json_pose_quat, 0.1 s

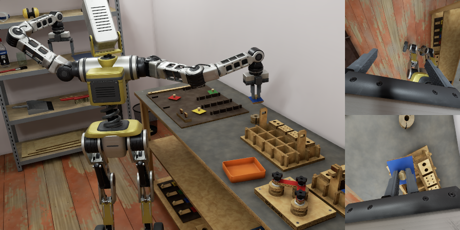R -103 -725 1060, 7 -5 -100, 14 -99 6, 16. L 319 316 1221, 0 0 -100, 0 -100 0, 110. Base. Camera -1749 -358 1713, 91 2 -41, 0 -100 -6
{"right": {"position": [-0.103, -0.725, 1.060], "rotation": [0.030, 0.996, 0.071, 0.034], "gripper": 0.016}, "left": {"position": [0.319, 0.316, 1.221], "rotation": [0.000, 1.000, 0.001, 0.000], "gripper": 0.110}, "base": [0.000, 0.000, 0.000]}

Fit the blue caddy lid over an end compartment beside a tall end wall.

{"right": {"position": [-0.157, -0.722, 1.063], "rotation": [0.032, 0.987, 0.151, 0.035], "gripper": 0.000}}
